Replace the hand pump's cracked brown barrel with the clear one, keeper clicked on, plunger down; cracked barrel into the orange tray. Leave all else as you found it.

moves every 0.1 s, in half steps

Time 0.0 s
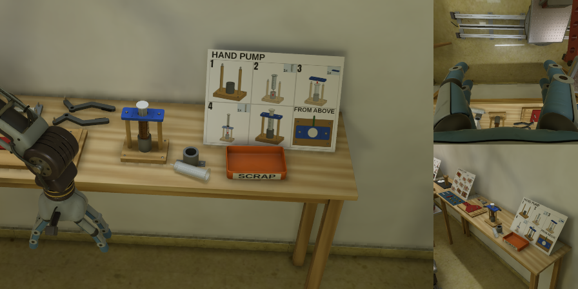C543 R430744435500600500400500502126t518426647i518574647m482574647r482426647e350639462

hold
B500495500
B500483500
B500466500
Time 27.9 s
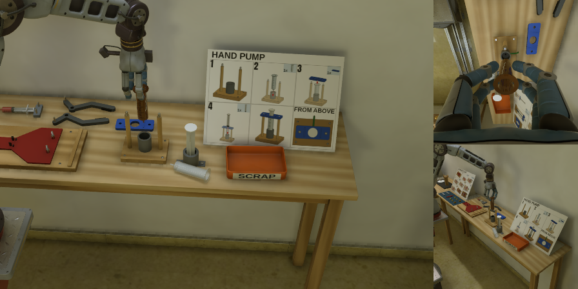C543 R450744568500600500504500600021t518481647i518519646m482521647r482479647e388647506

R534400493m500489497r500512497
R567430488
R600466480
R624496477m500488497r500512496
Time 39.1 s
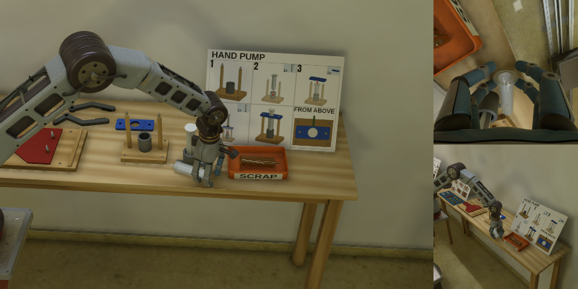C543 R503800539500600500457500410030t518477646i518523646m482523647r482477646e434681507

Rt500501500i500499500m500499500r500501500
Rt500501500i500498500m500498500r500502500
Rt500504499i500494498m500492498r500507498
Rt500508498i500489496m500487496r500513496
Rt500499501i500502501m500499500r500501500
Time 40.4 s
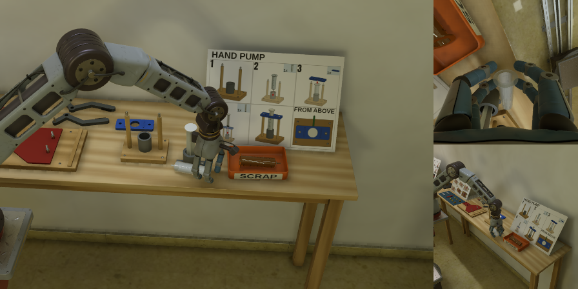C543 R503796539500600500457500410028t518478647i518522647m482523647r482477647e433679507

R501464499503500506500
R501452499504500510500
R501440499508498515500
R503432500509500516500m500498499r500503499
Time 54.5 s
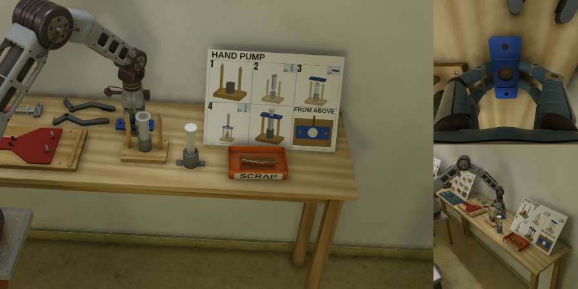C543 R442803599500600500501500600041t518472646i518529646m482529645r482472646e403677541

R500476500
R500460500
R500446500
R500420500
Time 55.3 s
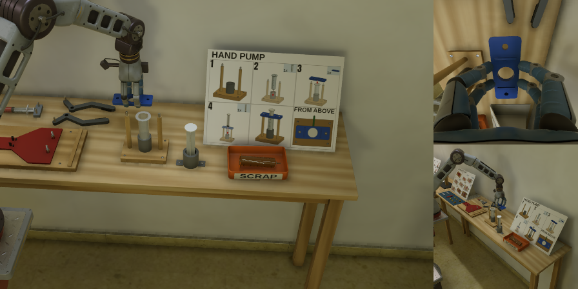C543 R442774599500600500502500600041t518472646i518529646m482529645r482472646e396664531

R508386482
R518412454
R528446426
R535476407
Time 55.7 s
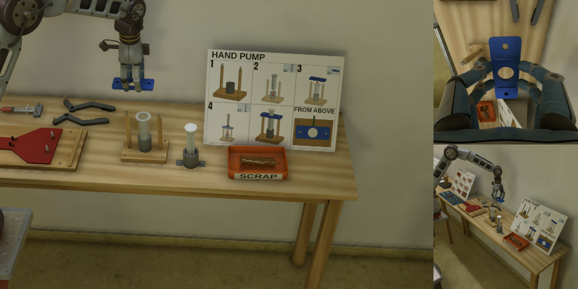C543 R445756590500600500502500600041t518472645i518529646m482529645r482472646e393656521

R538492404499502499500
R533502411
R527506425
R520514447
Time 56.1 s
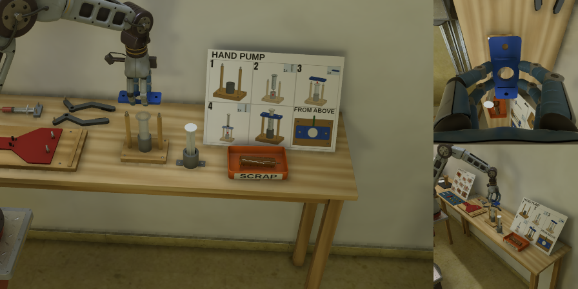C543 R452756572501600500503500600041t518472645i518529646m482529645r482472646e393651512

R512522468
R506528486
R502526493
R501516499
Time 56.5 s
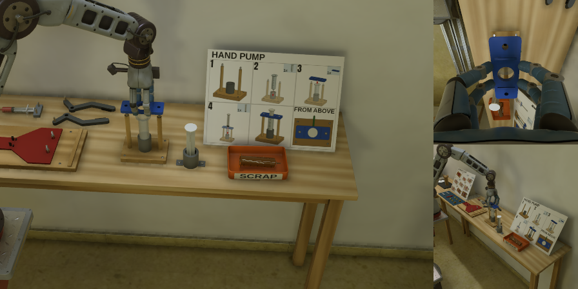C543 R454761568501600500503500600041t518472645i518529646m482529645r482472646e395651511

R500506500
hold
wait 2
R500504500501500501500
R500508500
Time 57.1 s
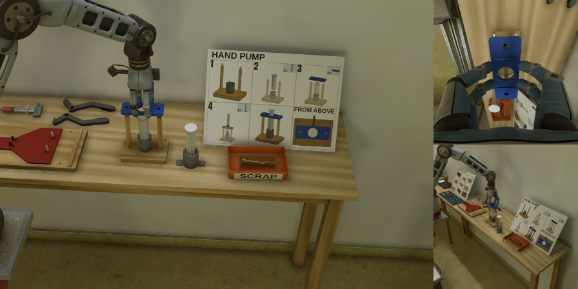C543 R454762568501600500503500600041t518472645i518529646m482529645r482472646e395651511

R500512500501500501500
R500512500
R500512500
R500514500
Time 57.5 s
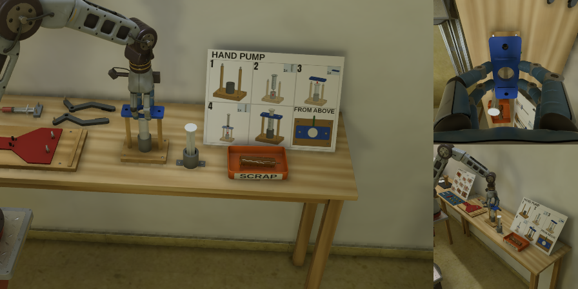C543 R454764568500600501503499600041t518472645i518529646m482529645r482472646e396652512

R500514500
R500514500
R500514500
R500516500
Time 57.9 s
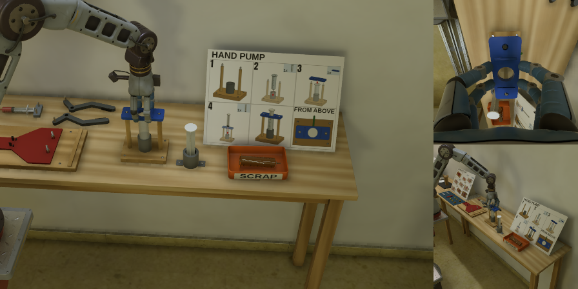C543 R454766568500600501503499600041t518472645i518529646m482529645r482472645e397653512

R500520500
R500524500
R500524500
hold
R500516500
R500508500
R500502500
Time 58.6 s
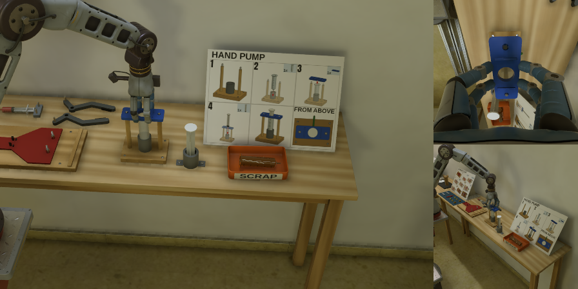C543 R454767568500600501503499600041t519472645i518529645m482529645r482472645e397653512

R501496501
R501494501
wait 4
R500498500
R500500500t500526490i500462484m500462484r500537484
Rt500509498i500486497m500486497r500514497
Rt500499500i500500501m500500501r500500501
hold
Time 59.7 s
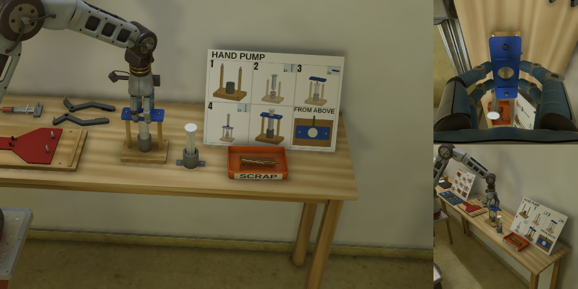C543 R454766568500600501503499600045t519470646i518531647m482531646r482470646e397653512

Ri500500499m500500499r500500499
Rt500500499i500500499m500500499r500500499
Rt500498499i500502499m500502499r500498499
Rt500496500i500504500m500504500r500497500
Rr500497500
Rt500498501r500497501
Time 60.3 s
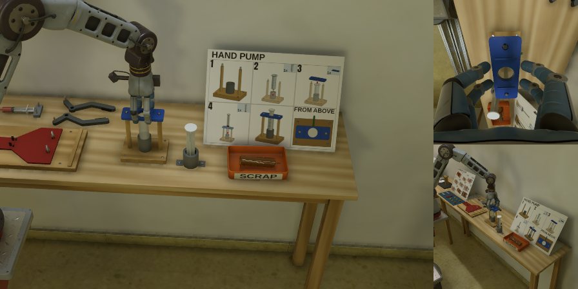C543 R454766568500600501503499600053t519466645i518535646m482535646r482467646e397653512

Rt500499501
Rt500499501r500498501
Rm500501501
Rt500499500i500501501
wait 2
R500488500
R501474501
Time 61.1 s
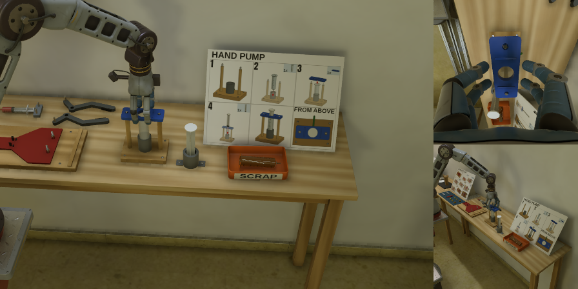C543 R454765568500600501503499600056t519464646i518536647m482536647r482464647e397653512

R509456498
R520450493t500501501i500498500m500498500r500502500
R545458481t500505501i500495500m500495500r500505500
R569478473t500509499i500487498m500487498r500513498
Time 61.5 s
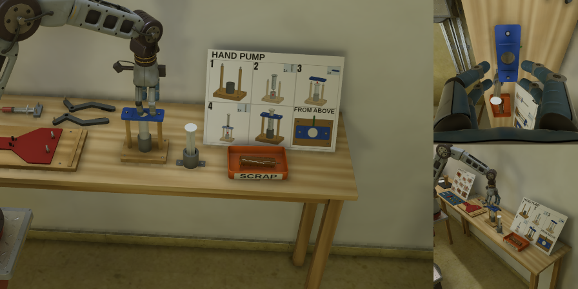C543 R460756566500600501503499600050t519467647i518533647m482533647r482467647e396651509

R587492465t500501500i500499500m500499500r500501500
R591498464497502500500t500503499i500496499m500496499r500504499
R585504469t500499501i500503501m500503501r500497501
R575508476
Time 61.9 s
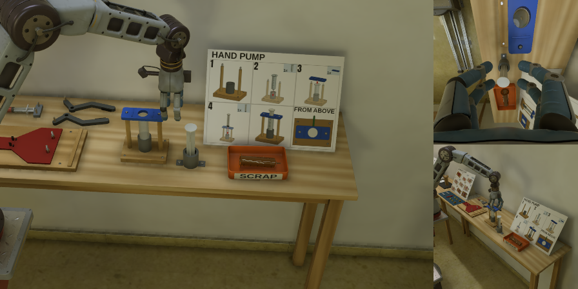C543 R478756559500600500504500600044t519470647i518530647m482530646r482471646e406656509

R565512482t500499500
R556514487i500501500m500501500
R543518494
R530514497
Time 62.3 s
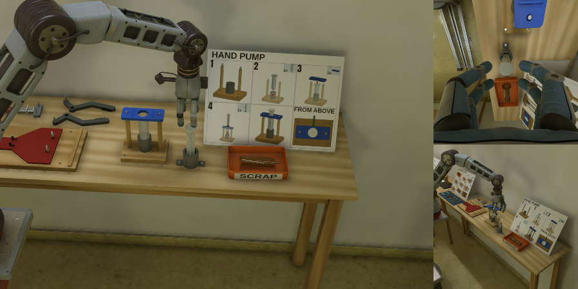C543 R488759557500600500504500600046t519469647i518531647m482531647r482470647e414662509

R516508499
hold
R500500500
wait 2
R500508500i500499500m500499500r500501500
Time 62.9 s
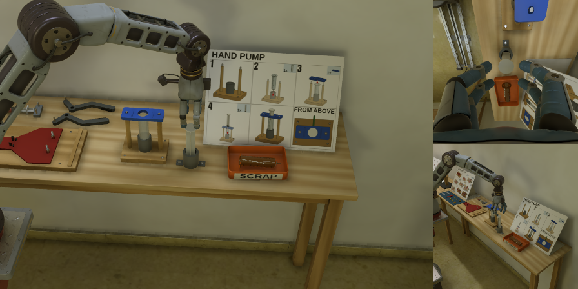C543 R489760557500600500504500600046t519469646i518531647m482531647r482470647e415663510

R500520500t500504500i500494499m500494499r500507499
R501534501t500501500i500498500m500498500r500502500
R501542501t500502500i500497500m500497500r500503500
R501542501i500500501m500500501r500499500
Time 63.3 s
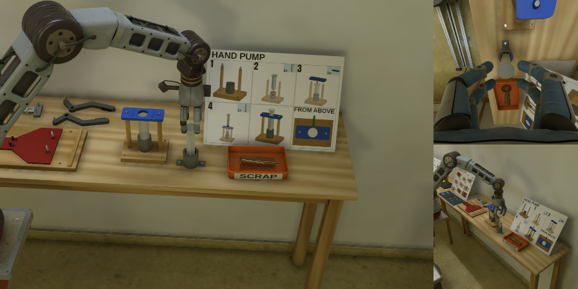C543 R489767557500600500504500600040t519472646i518528647m482528647r482473647e417665511

R500536500i500499500r500499500
R500528500i500501500
R500522500
R500512500m500500499
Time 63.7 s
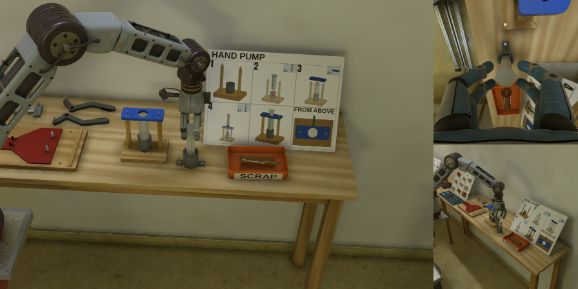C543 R489772557500600500504500600040t519472646i518528647m482528647r482472647e418667512

hold
hold
R500500500t500501500i500498500m500498500r500502500
Rt500505500i500494500m500495500r500505500
Rt500508500i500491500m500491500r500509500
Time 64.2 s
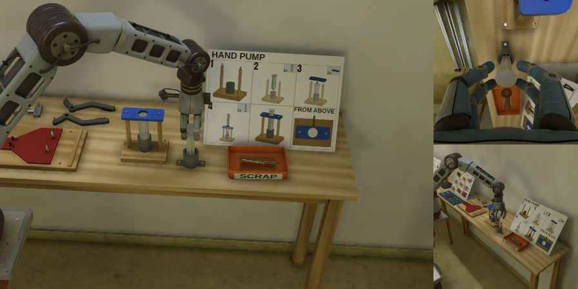C543 R489772557500600500504500600034t519475647i518525647m482525646r482475647e418667512

Rt500510500i500489500m500489500r500511500
Rt500502499i500497499m500498499r500503499
Rt500505498i500491497m500493498r500508497
Rt500502500i500497500m500498500r500502500
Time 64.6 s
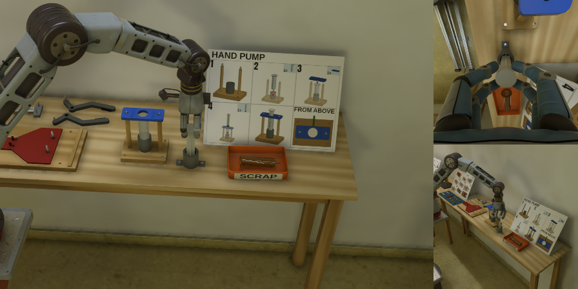C543 R489772557500600500504500600017t519483645i518516645m482516645r482484645e418667512

Ri500497501m500497501r500503501
Rt500502501
Rt500502500i500496499m500497499r500503499
Rt500500501i500499500m500499500r500501500
Rt500501500i500498500m500498500r500502500
Rt500504498i500494498m500494498r500506498
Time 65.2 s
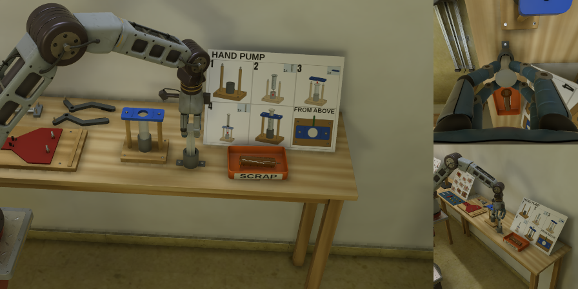C543 R489772557500600500504500600011t519485646i518513646m482513646r482487646e418667512

Rt500501500i500501500m500500501r500499500
Rm500502501r500497501
hold
hold
hold
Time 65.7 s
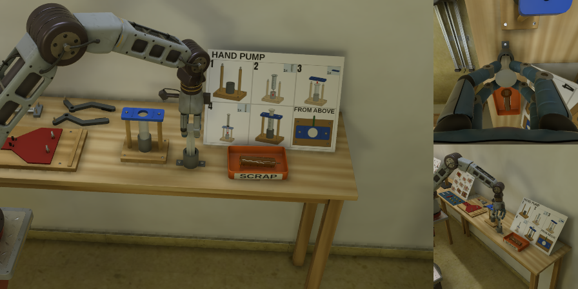C543 R489772557500600500504500600012t519486647i518514646m482514647r482486647e418667512

R500488500
R500476500
R500458500
R500446500
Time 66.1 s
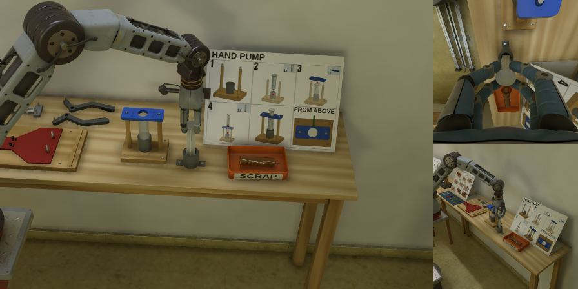C543 R489767557500600500504500600012t519486647i518514646m482514647r482486647e417666511

R500420500
R500402500
R500388500
R500384500
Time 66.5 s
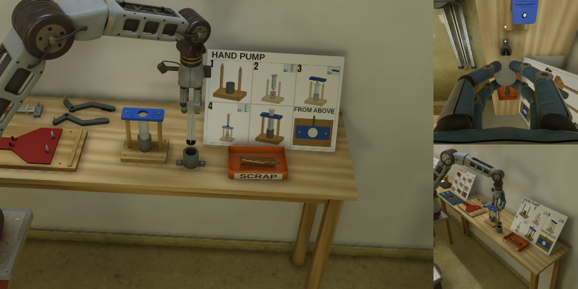C543 R489747557500600500504500600012t519486647i518514646m482514647r482486647e413661508

R499382501
R493386504
R468408512
R441436524
